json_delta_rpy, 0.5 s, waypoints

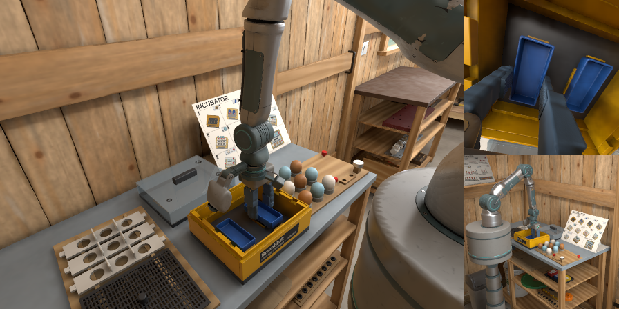R 425 191 891, 0 0 -100, -33 94 0, 49. Base. Camera -115 449 1420, 82 -30 -49, -37 -93 -5

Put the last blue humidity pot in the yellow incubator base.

{"arm": {"position": {"x": 0.5, "y": -1.4, "z": -6.3}, "grip": 0.48}, "base": {"forward": 0.0, "left": 0.2, "turn_left": 0.0}}
